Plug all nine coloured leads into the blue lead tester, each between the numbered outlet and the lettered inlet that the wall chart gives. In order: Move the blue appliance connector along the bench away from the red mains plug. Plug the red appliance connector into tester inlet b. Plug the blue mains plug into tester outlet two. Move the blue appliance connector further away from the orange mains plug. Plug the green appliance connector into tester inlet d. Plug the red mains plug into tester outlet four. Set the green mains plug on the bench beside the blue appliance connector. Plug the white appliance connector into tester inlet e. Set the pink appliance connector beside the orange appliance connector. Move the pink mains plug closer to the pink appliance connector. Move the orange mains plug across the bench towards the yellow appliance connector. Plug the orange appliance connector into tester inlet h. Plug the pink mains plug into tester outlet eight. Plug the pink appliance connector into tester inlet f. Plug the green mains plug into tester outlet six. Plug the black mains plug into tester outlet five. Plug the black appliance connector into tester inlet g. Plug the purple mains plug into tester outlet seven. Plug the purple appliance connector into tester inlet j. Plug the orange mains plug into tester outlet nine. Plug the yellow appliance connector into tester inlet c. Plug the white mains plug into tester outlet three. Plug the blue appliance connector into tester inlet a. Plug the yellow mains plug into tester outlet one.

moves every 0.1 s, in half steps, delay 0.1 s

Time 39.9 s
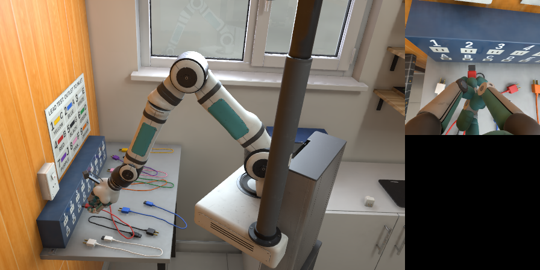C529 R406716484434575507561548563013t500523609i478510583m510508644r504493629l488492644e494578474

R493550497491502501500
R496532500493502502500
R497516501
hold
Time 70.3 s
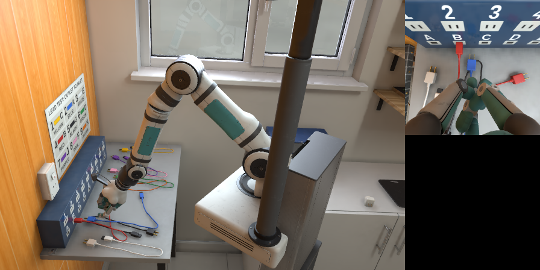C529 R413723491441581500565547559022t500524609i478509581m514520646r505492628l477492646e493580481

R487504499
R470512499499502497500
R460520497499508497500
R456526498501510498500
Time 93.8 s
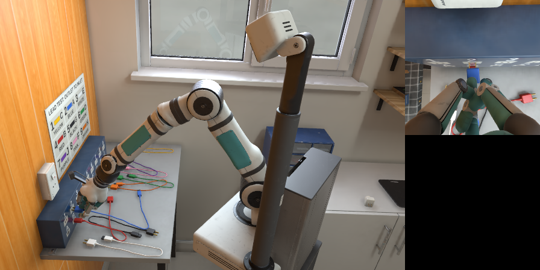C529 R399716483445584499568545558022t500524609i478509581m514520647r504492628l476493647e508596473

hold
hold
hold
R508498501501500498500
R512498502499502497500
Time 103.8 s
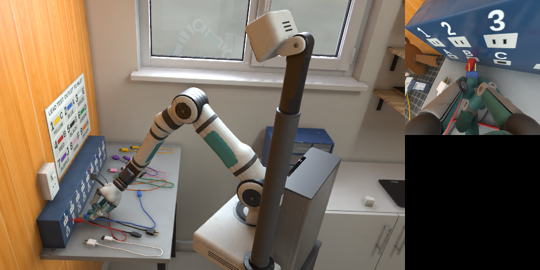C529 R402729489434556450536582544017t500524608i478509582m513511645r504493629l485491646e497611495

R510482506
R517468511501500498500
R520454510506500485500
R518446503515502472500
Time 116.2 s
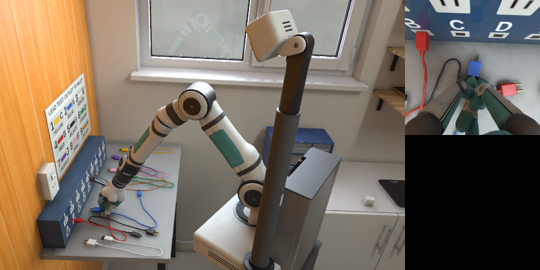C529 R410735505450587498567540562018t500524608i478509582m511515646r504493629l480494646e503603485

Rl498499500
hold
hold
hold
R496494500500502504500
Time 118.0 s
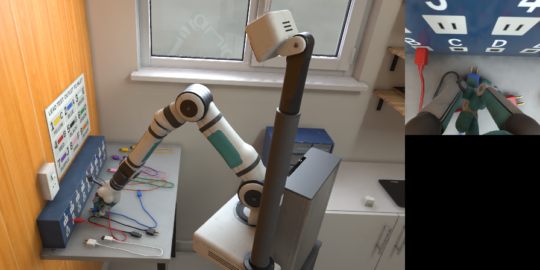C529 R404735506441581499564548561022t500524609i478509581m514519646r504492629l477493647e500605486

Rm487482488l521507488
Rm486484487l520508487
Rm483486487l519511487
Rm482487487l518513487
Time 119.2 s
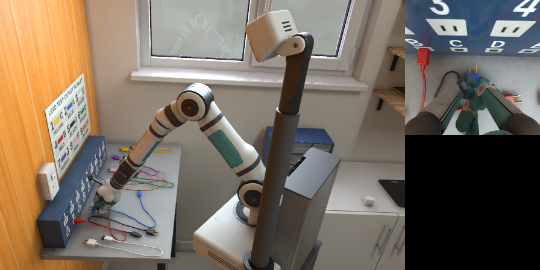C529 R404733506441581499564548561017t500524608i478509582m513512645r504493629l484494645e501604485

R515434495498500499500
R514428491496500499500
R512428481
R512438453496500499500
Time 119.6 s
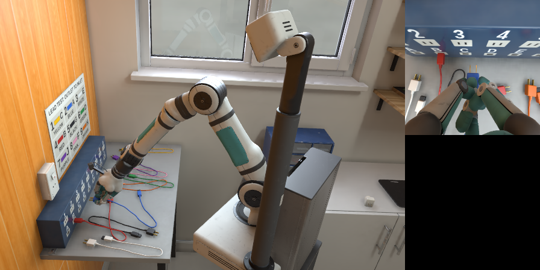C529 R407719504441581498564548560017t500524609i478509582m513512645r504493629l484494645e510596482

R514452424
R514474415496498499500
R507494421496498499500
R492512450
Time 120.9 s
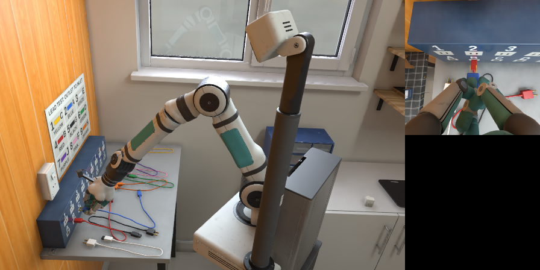C529 R404715483442582494564549559017t500524609i477509581m513511645r504492629l484494645e513593474

R482500502
R486500503500500504500
R489498500
R492496499
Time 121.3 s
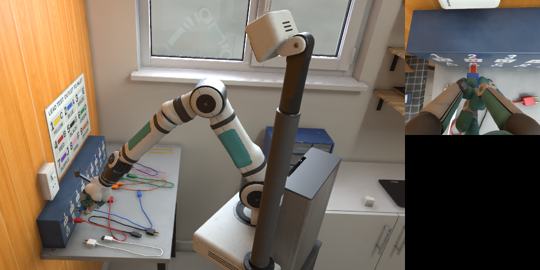C529 R400715483440580494563552559017t500524608i478509582m513511645r504493629l484494645e511595474

R492496499
R492498499
R493498502
R493498502
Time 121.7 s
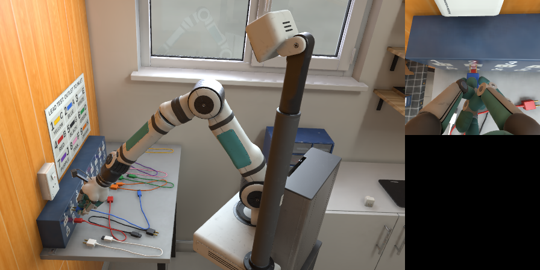C529 R397715483440579494562552559017t500524609i478509582m513511645r504493629l484494645e509596474

hold
hold
R497496501
R496496500
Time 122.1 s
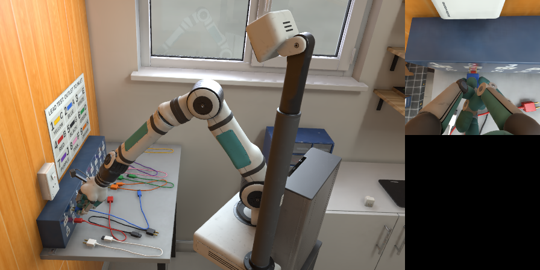C529 R396715483440580494562552559017t500524608i478509582m513512645r504493629l484494645e508596474

R496496499499500504500
R496496499499500508500
R497498501498500510500
R497498501498500510500
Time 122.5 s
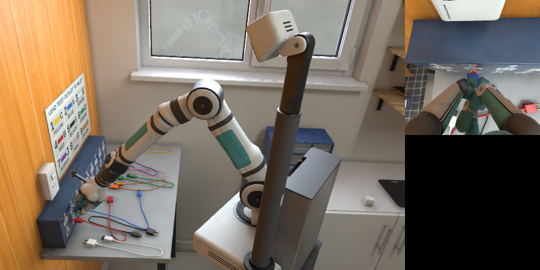C529 R396715483438578494561554558017t500524608i478509582m512513645r504493629l483495645e508596474

R498498499499500508500
R498496499501500509500
R498496499500498511500
R498496499498498512500
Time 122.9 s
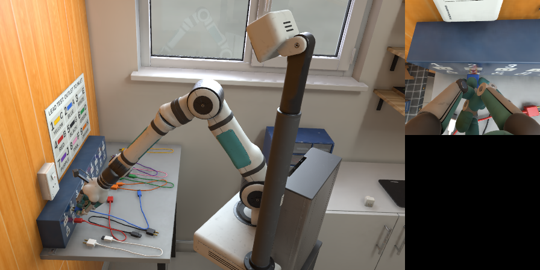C529 R396715483433574493558557558017t500524609i477509581m512513645r504492629l483496645e509596475

R498498499496500516500
R498498499497500518500
R497496501499500525500
R497496503497500529500
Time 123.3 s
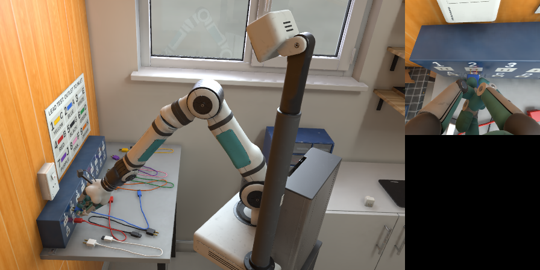C529 R396715483426567492552564557018t500524608i478509581m512514645r504492629l483496645e508597475

R492494503498502521500
R487494501r507494488
R485492501500500504500r510491483
R483492500r511490481l523505487
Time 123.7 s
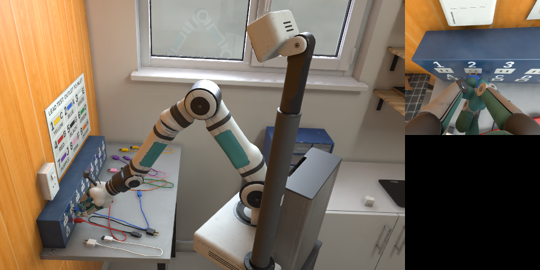C529 R396715483418557492544570556018t500524608i478509581m511515645r504492628l481498645e506598476

Rr511490481l522506486
Rr511491481
Rr511491481
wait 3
R485494501
R480492501
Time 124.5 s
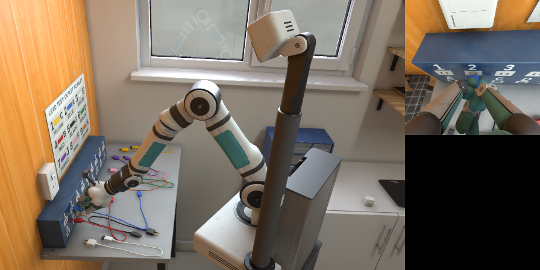C529 R395715483418557492544570556019t500524607i478509580m511515645r505492626l482497645e506598476

R476492501
R476492501
R477494500
hold
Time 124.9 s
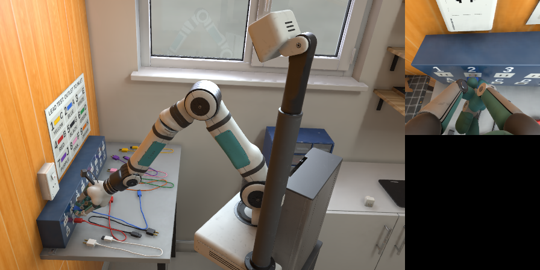C529 R394714483418557492544570556019t500524608i478509580m508517645r506492626l480498645e506598476

hold
hold
R489496500
R494496500
R498496499
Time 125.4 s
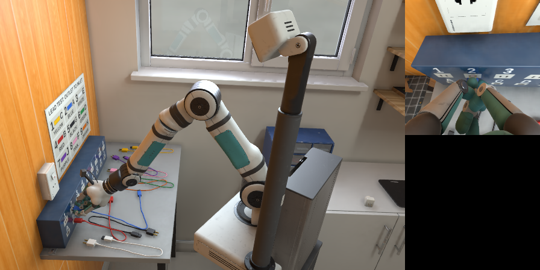C529 R393714483418557492544570556020t500524607i478509580m508517645r506492626l480498645e506598476

R503494499
hold
R500494500
hold
hold
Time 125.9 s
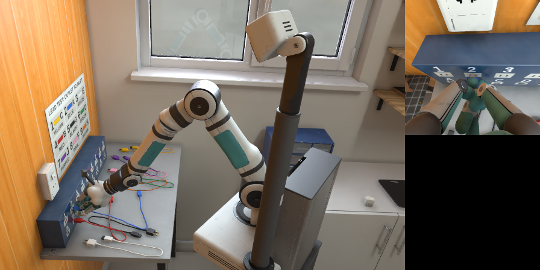C529 R394714483418557492543570557020t500524608i478509580m509516645r506491625l481497645e506598476

Rm506508500r504495495l490497500
Rm506509499r505493492l490497499
Rm506508499r507491487l490497499
Rm504505500r506493489l495498500
Rm501499502r504496493l502499502
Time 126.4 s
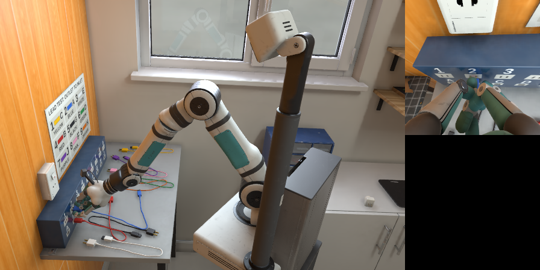C529 R393714483418556492543571556025t500524608i478509581m514524644r505492628l472494644e506598476

Rm499496502r504497494l505499502
hold
Rr504497494
Rm500498500
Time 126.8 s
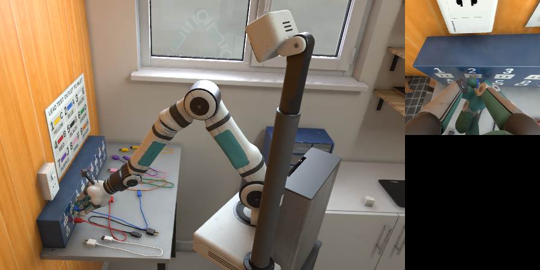C529 R394714483418556492543571556023t500524609i477509581m514521646r505492628l476493646e507598476

Rr504497495
hold
Rr506494491
R504498500r508492485
R511500500502500494500
R519502501505502487500r505495492
R523504500507504483500r504496494
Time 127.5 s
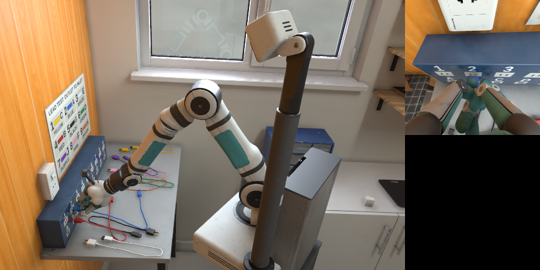C529 R395714483419559493545569557023t500524608i477509581m515520646r505492627l476493646e507597476

R524506499507504483500r504496495
R522506500507504483500r504497495
R521508502506502485500
R514504501504502491500
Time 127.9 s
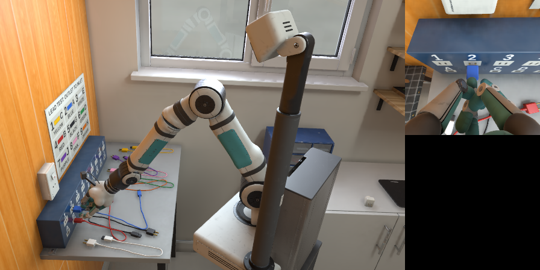C529 R400716483428569498555559559022t500524609i478509581m515520646r504492628l476493646e510595474

Rr504496494
hold
hold
Rm494491500l510503500
Rm487483488l521506488
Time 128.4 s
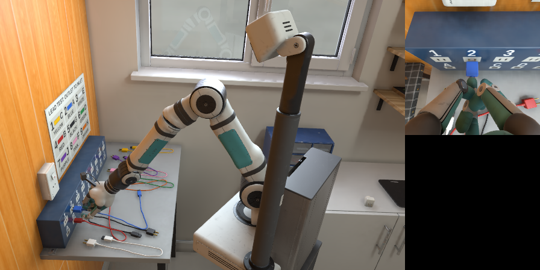C529 R401717483430571500557557559022t500524609i478509581m514520646r504492628l476493646e511595473

Rm487483488l521506488
Rm488484486l520506486
Rm489485484l518506484
hold
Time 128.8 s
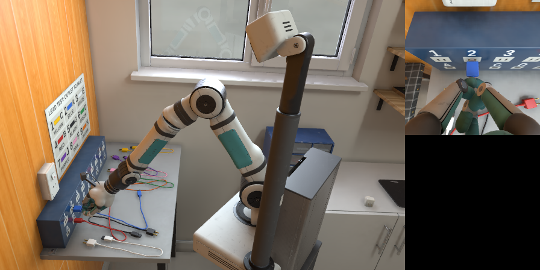C529 R401717483430571499557557559011t500524608i478509581m505506639r505492628l493497639e511595473

Rm489486484l517507484
Rl517507484
Rm488486484
hold
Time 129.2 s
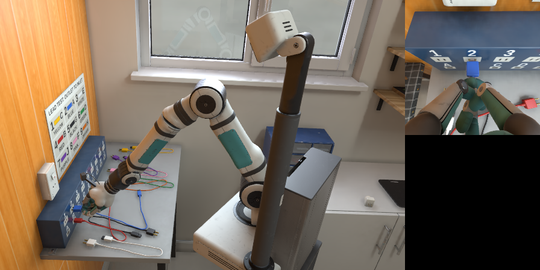C529 R401717483430571499557557559011t500524608i478509581m505505638r505492627l494496638e511595473

hold
R496496500
R489494500
R487494501l517507484
R483494500m489486484
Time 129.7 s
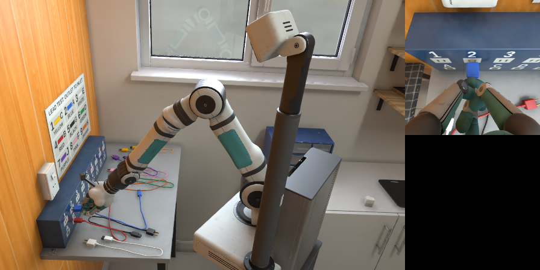C529 R400717483430571500557557559010t500524607i478509581m504505637r505492628l494497638e510595473

R477494500
R472494500l517506484
R470494501m490485484l517505484
R465494501l518503484
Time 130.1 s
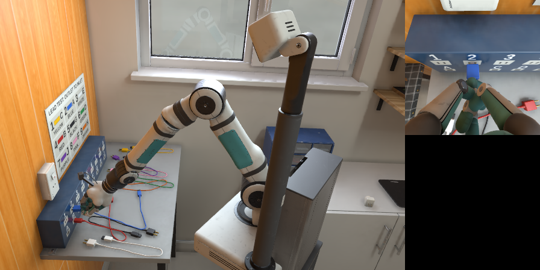C529 R399717483430572500558556559010t500524608i477509581m502506636r505492627l493500636e509596473

R461494500
R461492500m493483485
R459490501
R454490502m495485489
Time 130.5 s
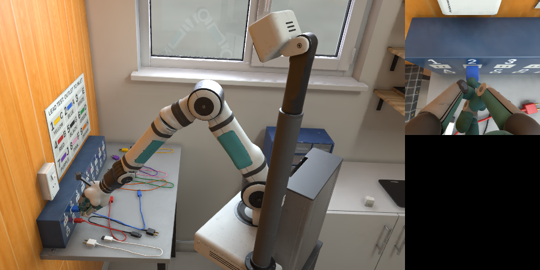C529 R397717483431572500558556559012t500524607i478509581m499508635r504492628l490502635e508597473

R451490500l517500490
R448492501
R449494499
hold
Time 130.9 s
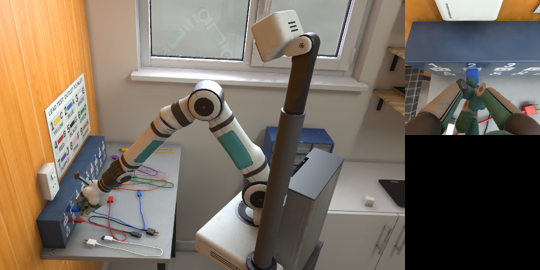C529 R396716483431572500559556559015t500524608i478509581m496513634r504492628l487507635e507597473

R452496501m499487495
R452496501500498506500l513497495
hold
hold
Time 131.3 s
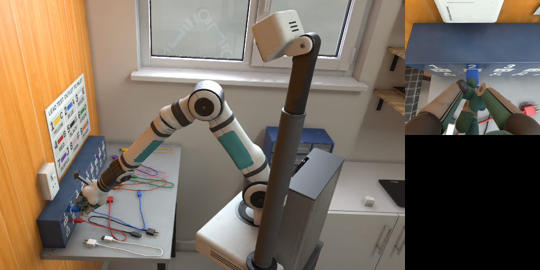C529 R395715483431572500558556559017t500524607i478509581m494516634r504492628l485510635e507597473

hold
Rm502489497
hold
hold
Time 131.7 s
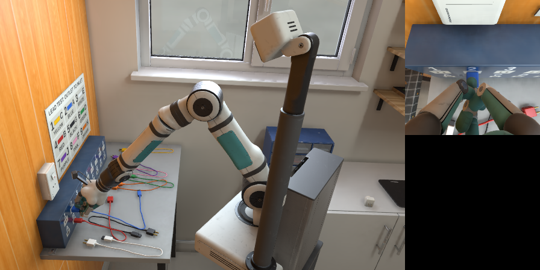C529 R394716483431573500559556559020t500524607i478509581m492519634r504492628l483513634e506598473

R476500501
R495502502
R514504503
R533504504l515493495
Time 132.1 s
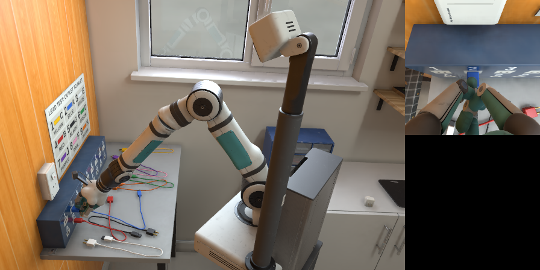C529 R395716483430572500558556559019t500524608i477509581m494518634r505491628l484512635e507597473

R531504503
R518502503
hold
hold
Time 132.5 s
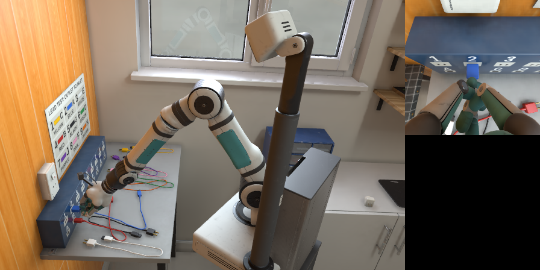C529 R398717483429571499557557559013t500524607i478509581m502510637r505492628l490502637e509595473

R504496501500500500500 B500500500
hold
R506498500
hold
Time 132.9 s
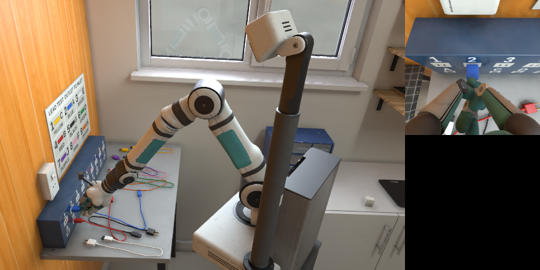C529 R398716483429570499556558559013t500524608i478509581m502510637r505492628l490502637e509595473

hold
R511502500
R514502501
R514502501501502498500
hold
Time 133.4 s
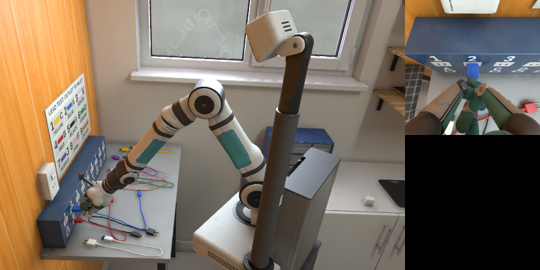C529 R399716483429570499556558559013t500524608i478509581m502510637r505492628l490501637e510595473

hold
hold
Rm511509509l487492509
hold
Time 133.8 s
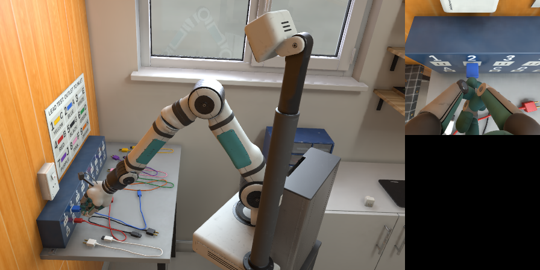C529 R399717483429570500557557559013t500524607i478509581m503510637r505492628l490501637e510595473

Rm510509508l488493508
hold
hold
hold
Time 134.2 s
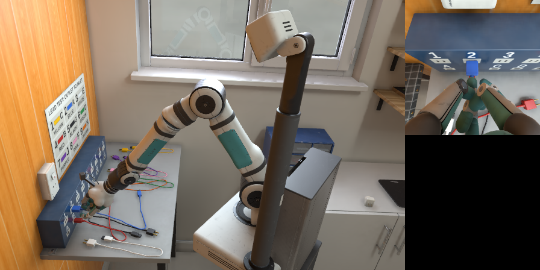C529 R400717483429571500557557559021t500524608i478509581m513519646r504492628l478493646e510595473

hold
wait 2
R512482502
R526464506498502499500
R544448524494514498500
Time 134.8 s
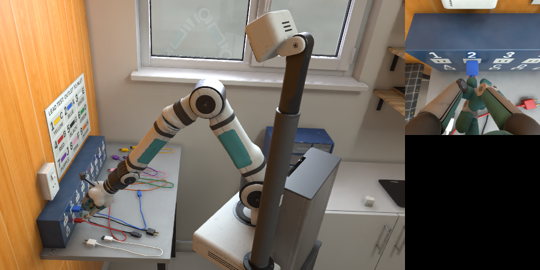C529 R401716483430571500557557559022t500524608i478509581m514519646r504492628l477492647e511594473

R559444542491530495500
R564452557488542491500
R564468561485548490500
R554482553488542491500
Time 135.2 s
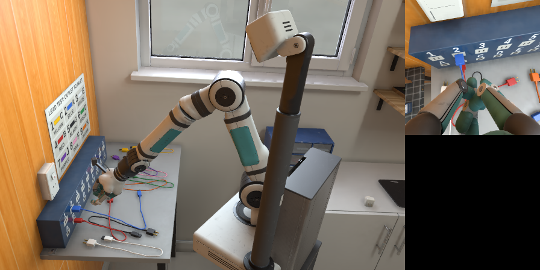C529 R412705492433574509570558543022t500524609i478509581m514519646r504492628l477492647e526587472

R542490540494534493500
R534494535496530494500
R533496532496530494500
R538500536494534493500
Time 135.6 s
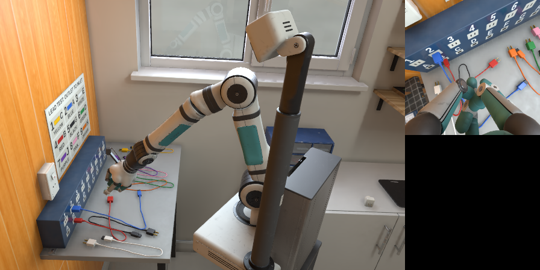C529 R422703502441578521581556517022t500524609i478509581m514519647r504492628l477492647e533585472

R551502552494548493500
R563512565497560492500
R566526567499564491500
R562544562502562490500
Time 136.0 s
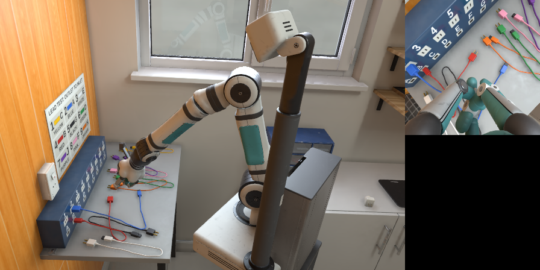C529 R433704513456582536584552485022t500524608i478509581m514519647r504492628l477492647e534585472

R546564554505554487500
R527572541505542487500
R512562524504526491500
R505540510502512494500
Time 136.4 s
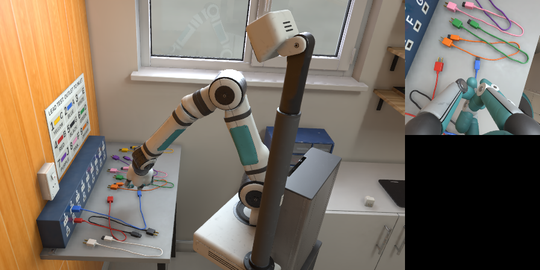C529 R444717525481584551576546454022t500524610i477509581m514519647r504492628l477492647e522589475

R503518503
hold
hold
hold
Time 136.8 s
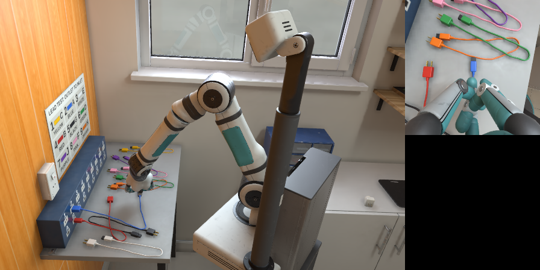C529 R444723526486584553575544450022t500524608i478509581m514519647r504492628l477492647e516592477

R500510511
R498520521
R497532529499502502500
R497538531
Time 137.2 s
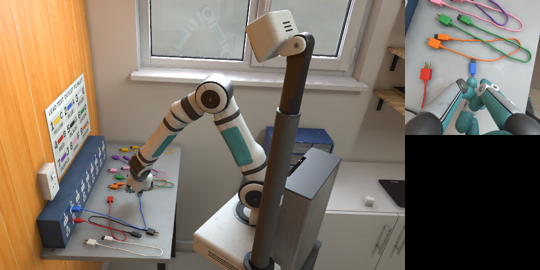C529 R444725529486584553575544450022t500524609i477509581m514519647r504492628l477492647e514593478

R497538525500502500500
R498532516
R501522509
R502514505
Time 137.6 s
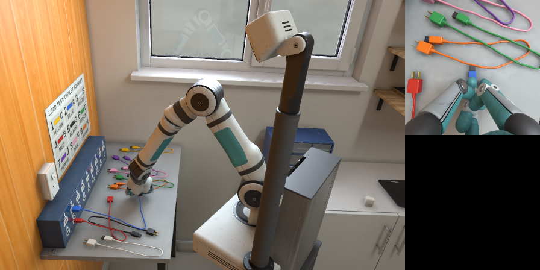C529 R443734534487584553574544449022t500524608i478509581m514519647r504492628l477492647e508598482

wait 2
Rm501502500l499500500
Rm501502501
Rm502503501l498501500
Rm502503502l497501501
Rm494493501l510504500
Rm493491500
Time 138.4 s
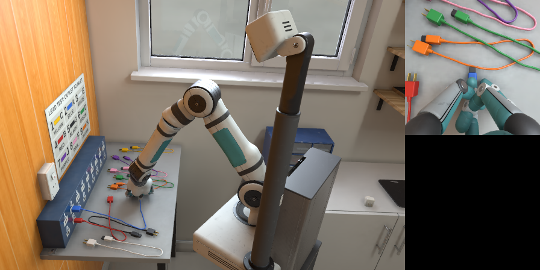C529 R443736535486584553574544449022t500524608i478509581m515520646r504492628l477493646e506599483

Rm494493499l508503500
Rm496496499l504502499
Rm497497499
hold
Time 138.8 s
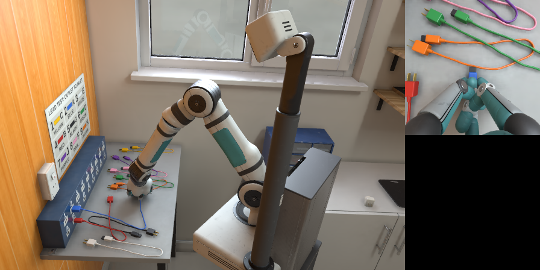C529 R443736535486584553574544449017t500524609i478509581m510513647r504492628l485495647e506599483

hold
hold
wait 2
Rm493491498l510504499
Rm487483487l518506490
